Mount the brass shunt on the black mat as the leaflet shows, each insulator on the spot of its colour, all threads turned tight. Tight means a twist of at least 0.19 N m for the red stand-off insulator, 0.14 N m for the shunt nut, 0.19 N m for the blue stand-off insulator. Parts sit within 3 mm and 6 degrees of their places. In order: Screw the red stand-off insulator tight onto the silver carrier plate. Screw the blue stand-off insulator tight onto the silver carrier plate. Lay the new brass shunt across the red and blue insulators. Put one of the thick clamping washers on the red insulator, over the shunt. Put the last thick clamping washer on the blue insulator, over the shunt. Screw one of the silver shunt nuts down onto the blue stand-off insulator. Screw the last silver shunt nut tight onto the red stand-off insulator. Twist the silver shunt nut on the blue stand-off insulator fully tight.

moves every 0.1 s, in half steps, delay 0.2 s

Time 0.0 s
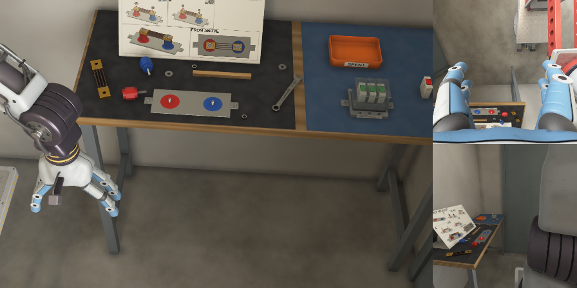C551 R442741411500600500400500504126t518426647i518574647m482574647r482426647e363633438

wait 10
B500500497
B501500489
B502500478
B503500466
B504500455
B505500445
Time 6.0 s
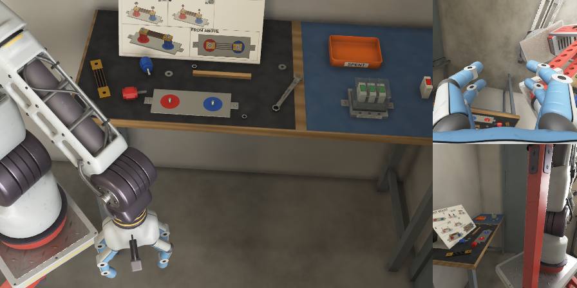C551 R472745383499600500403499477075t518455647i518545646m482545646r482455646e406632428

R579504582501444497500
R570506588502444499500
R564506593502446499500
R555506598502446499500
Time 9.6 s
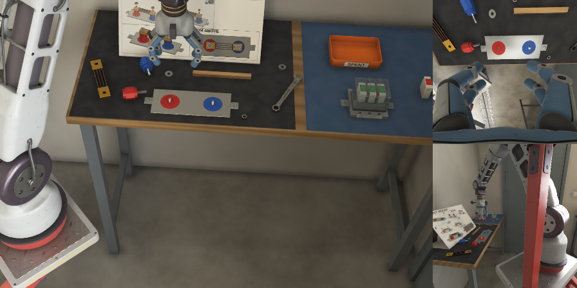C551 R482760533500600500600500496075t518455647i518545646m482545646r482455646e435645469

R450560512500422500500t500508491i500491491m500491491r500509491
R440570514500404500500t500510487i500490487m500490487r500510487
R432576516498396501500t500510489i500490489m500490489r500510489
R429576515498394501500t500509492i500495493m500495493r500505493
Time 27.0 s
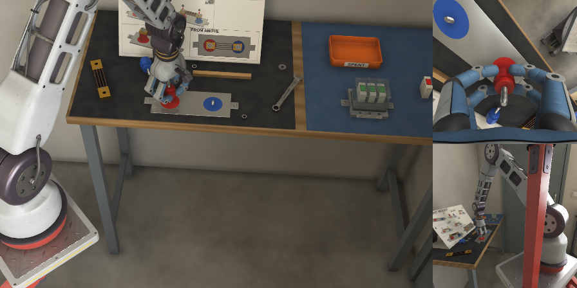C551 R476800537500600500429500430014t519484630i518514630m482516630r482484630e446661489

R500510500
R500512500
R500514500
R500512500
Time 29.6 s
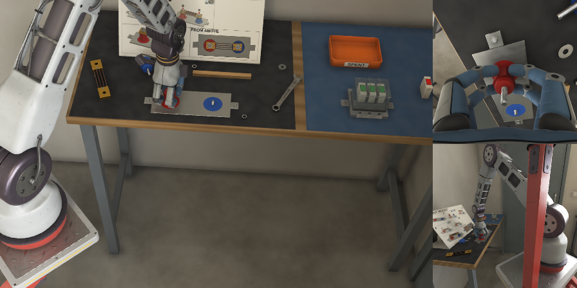C551 R476804537500600500527500596014t519484629i518514630m482516630r482484630e447664491

R500502500502610499500
R500502500500610500500
R499502503500610500500
R499502503500610500500
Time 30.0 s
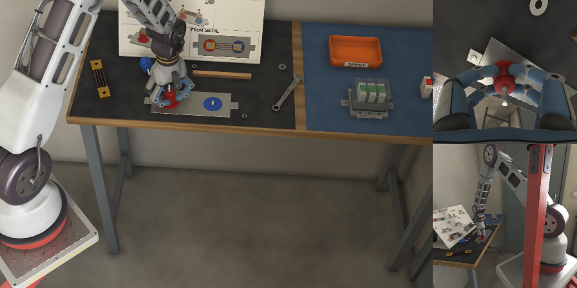C551 R476804537500600500591500541014t519484629i518514630m482516630r482484630e447664491

R499502503502608499500
R501502502502608499500
R501502502500610500500
R501502502500610500500
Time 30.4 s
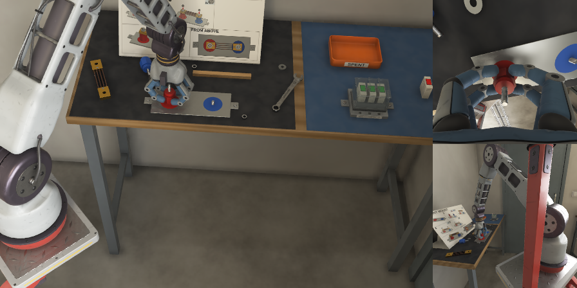C551 R476804537500600500594500466014t519484629i518514630m482516630r482484630e447664491

R500502500500610500500
R500502500502610499500t500505498i500490494m500487493
R500502500500610500500
R500502500499608498500
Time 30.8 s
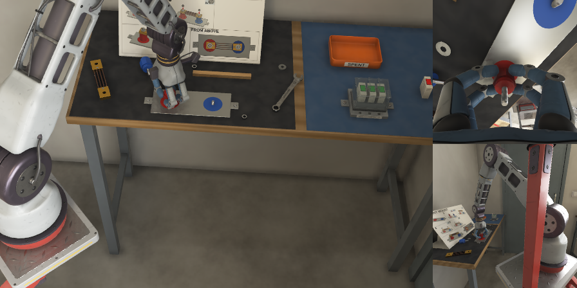C551 R476804537500600500542500409014t519484629i518514630m482516630r482484630e447664491

R500502500499602498500t500504499i500492496m500490495r500509496
R501500502500568500500t500501500i500497499m500496499r500503499
R501498502500528500500t500499500i500501500m500500501r500500501
Rm500501500r500499500
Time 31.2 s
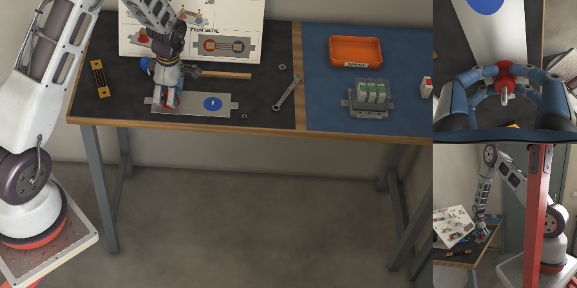C551 R476804537500600500471500404014t519484630i518514630m482516630r482484630e447664491

Rt500498500
R501500502500500500500i500501499m500501499r500499499
Rt500497500i500503500m500503500r500497500
Rt500496500i500507500m500505500r500494500
Ri500507500m500505500
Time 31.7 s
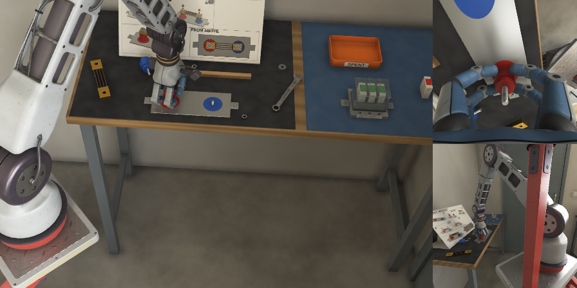C551 R477804537500600500466500406017t519482630i518515631m482518631r482483631e447664491

R500500500500502500500t500498501m500503500r500497500
R500500500500498500500i500501500m500501500
R500500500500464500500m500499500
R500500500500424500500
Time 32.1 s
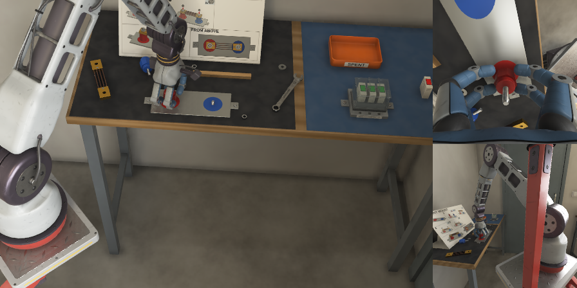C551 R477804537500600500465500406028t519478630i518523631m482523631r482478631e447664491

R500500500500400500500
R500500500500394500500
R498500501500392500500
R498500501500392500500
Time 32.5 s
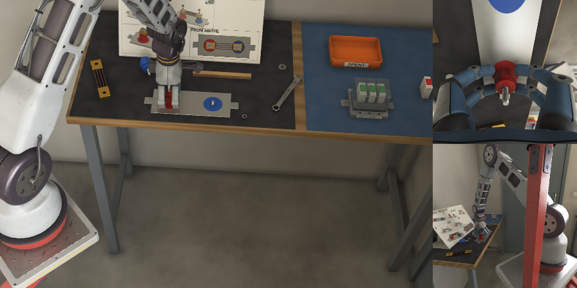C551 R477804537500600500499500400028t519478631i518522631m482522631r482478631e447664491

R498500501500394500500
R500500500500394500500
R500500500500394500500
R500500500500394500500
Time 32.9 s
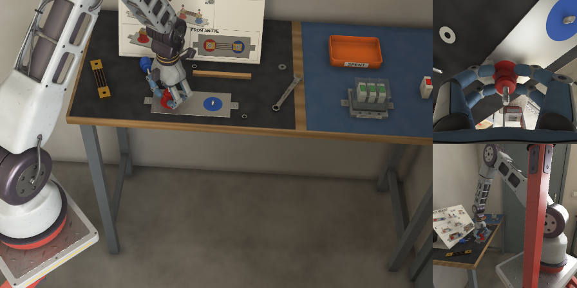C551 R476804537500600500575500434028t519478631i518522631m482522631r482478631e447664491

R498500501500392500500
R498500501500392500500
R499500498500394500500
R499500498500394500500
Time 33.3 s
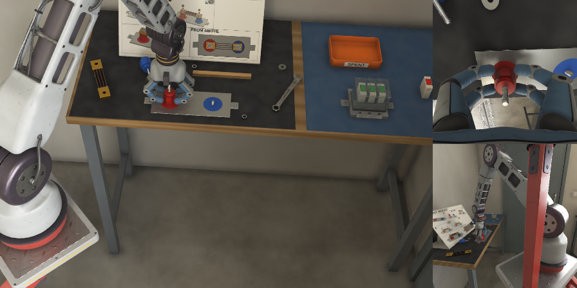C551 R476804537500600500600500504028t519478631i518522631m482522631r482478631e447664491

R499500498498394501500
R500500500498392501500
R500500500500392500500
R500500500500394500500
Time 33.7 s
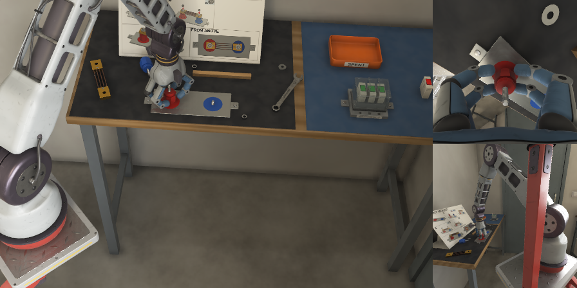C551 R476804537500600500570500572028t519478631i518522631m482522631r482478631e447664491

R499500498500394500500
R501500497500392500500
R501500497500392500500
R500500500500394500500t500501500i500499500m500499500r500501500
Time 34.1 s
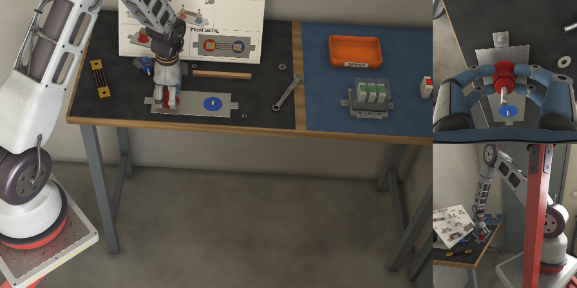C551 R476804537500600500501500600028t519478631i518522631m482522631r482478631e447664491

R500500500500394500500t500505500i500495500m500495500r500505500
R502500499500398500500
R502500499500430500500t500504500i500495500m500495500r500505500
R500500500500468500500t500503500i500495500m500496500r500505500
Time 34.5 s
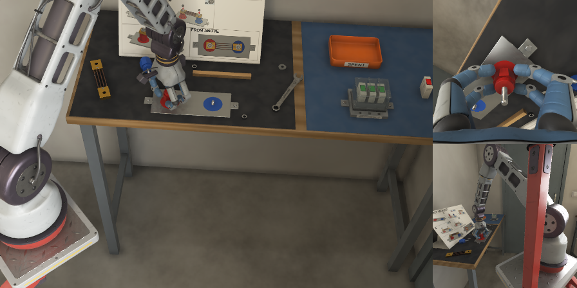C551 R476804537500600500432500573025t519479631i518521631m482521631r482479631e447663491

Rm500501500
Rt500503500i500500499r500500499
Rt500501498i500496497m500495497r500505497
Rt500503497i500491495m500489495r500509495
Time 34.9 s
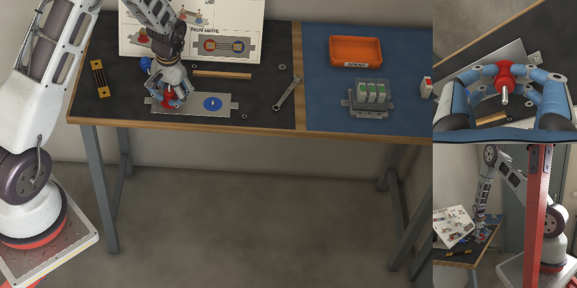C551 R476804537500600500412500547016t519484631i518516631m482517631r482483631e447663491

R500500500500504500500t500505496i500488494m500486493r500513493
R500498500500538500500
R502498499500578500500
R503500501500602500500
R501500502500608500500
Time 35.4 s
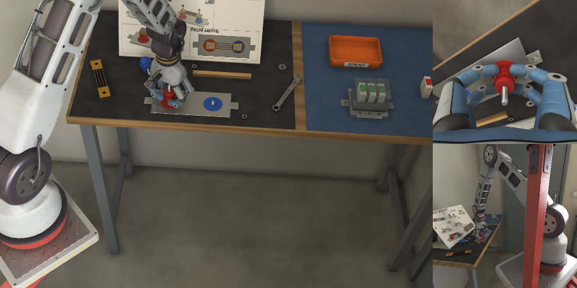C551 R476804537500600500414500550015t519484630i518515630m482516630r482483630e447664491

R501498502500608500500
R500498500500608500500
R500500500500608500500
R501500502500606500500
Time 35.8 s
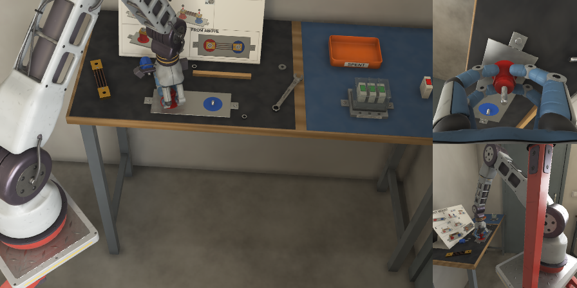C551 R476804537500600500476500597015t519484630i518515630m482516630r482483631e447664491

R501498502500606500500
R501498502500606500500
R501500502500608500500
R501500502500608500500
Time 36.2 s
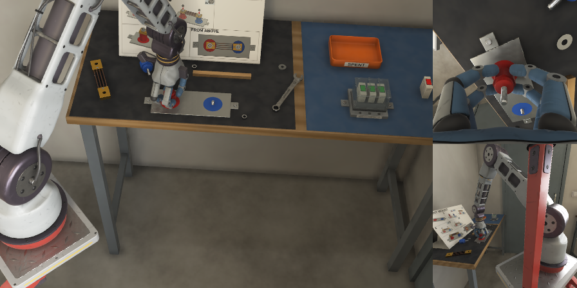C551 R476804537500600500549500587015t519484630i518515630m482516630r482483631e447664491

R501500502499606498500
R501498502499606498500
R501498502502606499500
R502500504502608499500
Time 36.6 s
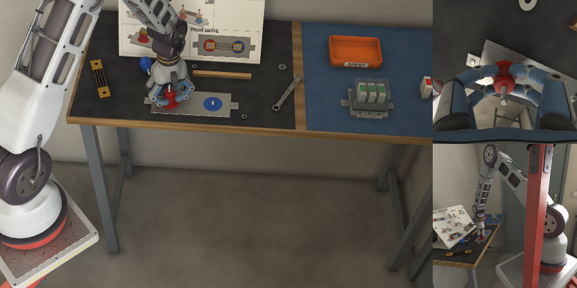C551 R477804537500600500593500537015t519484630i518515630m482516630r482483631e447664492

R502500504500608500500
R502500504500606500500
R502500504502606499500
R502500504501608497500
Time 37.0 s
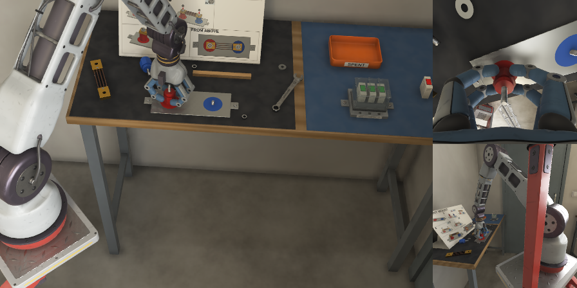C551 R477804537500600500589500455015t519484630i518515630m482516630r482483631e447664491

R502500504500608500500
R504498503500606500500
R504498503500606500500
R504500503500602500500t500504497i500491496m500490495r500511494
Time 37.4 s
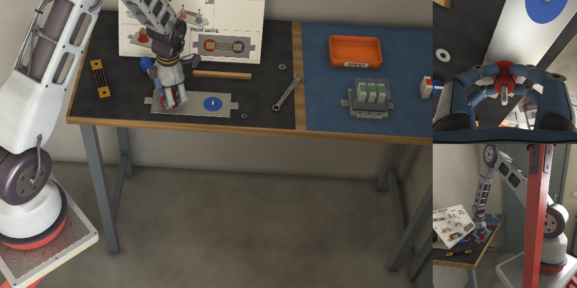C551 R477804537500600500533500406015t519484630i518515630m482516630r482483630e447664491

R504500503502570499500t500502499i500496498m500496498r500504498
R504498503502530499500t500499500i500500501m500500501r500499500
R504498503500508500500i500501500m500501500
R504500503t500498500i500501500m500501500
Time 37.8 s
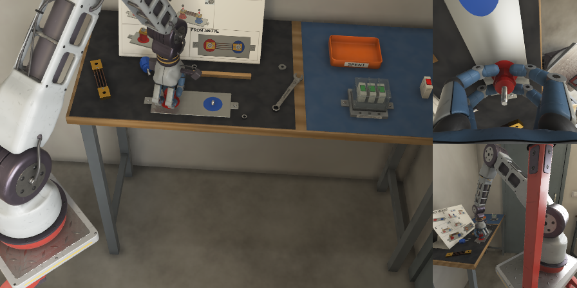C551 R476804537500600500468500405015t519484630i518515630m482516630r482483631e447664491

R504500503500502500500t500498500i500501499m500501499r500498500
R503500501500496500500t500497500i500503499m500502499r500497500
R503500501500462500500t500496500i500505499m500504499r500495500
R501500502500422500500i500504500m500504499r500497500
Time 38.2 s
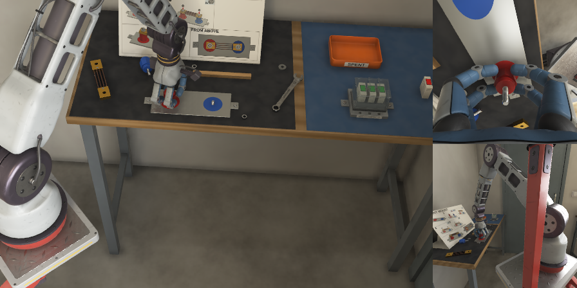C551 R477804537500600500464500407018t519482630i518517630m482518631r482482631e447664491

R501500502500398500500i500502500
R500500500500392500500m500501500
R500500500500392500500i500501501
R498500501500392500500
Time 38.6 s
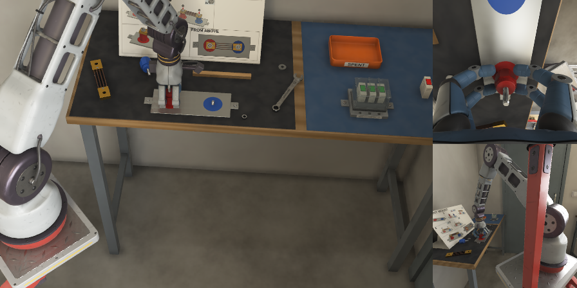C551 R477804537500600500508500400026t519479630i518521630m482522630r482478631e447664492

R498500501500394500500t500500501m500499501
R498500501500394500500
R500500500500394500500
R500500500500392500500
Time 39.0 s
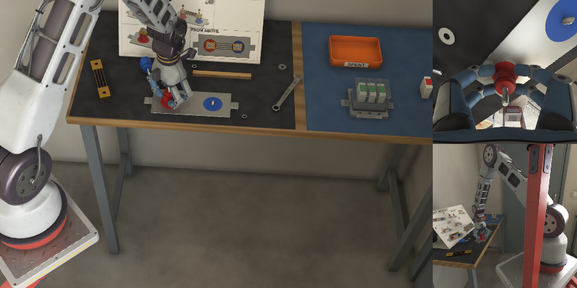C551 R477804537500600500575500434027t519478630i518522631m482522630r482478631e447664492

R500500500500392500500
R498500501500394500500
R497500499498394501500
R499500498498394501500
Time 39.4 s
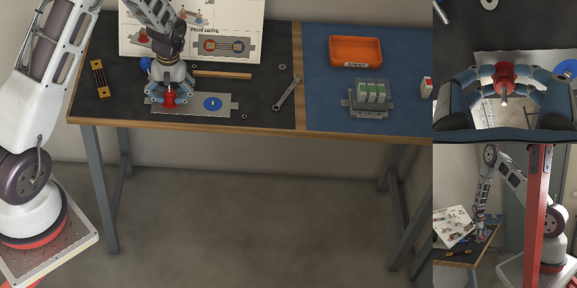C551 R477804538501600500600499504027t519478631i518522631m482522631r482478631e447664492

R499500498500392500500
R500500500501392502500
R500500500500394500500
R502500499500394500500
